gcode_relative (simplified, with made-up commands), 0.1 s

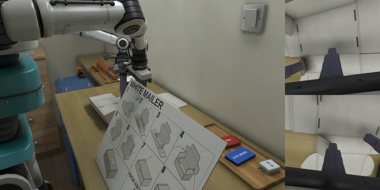R 538 40 74, 7 15 -99, 5 99 16, 0. L 511 154 57, -20 -30 -93, 4 95 -31, 0. Base. Camera 63 -790 494, 47 80 -38, 86 -52 -3

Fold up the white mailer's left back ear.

T1 G91 G1 X-11.5 Y5.0 Z-1.3 A-2.7 B-3.0 C-0.4 S40.0
T2 G91 G1 X10.2 Y24.8 Z1.7 A3.3 B-2.5 C-0.3 S0.0
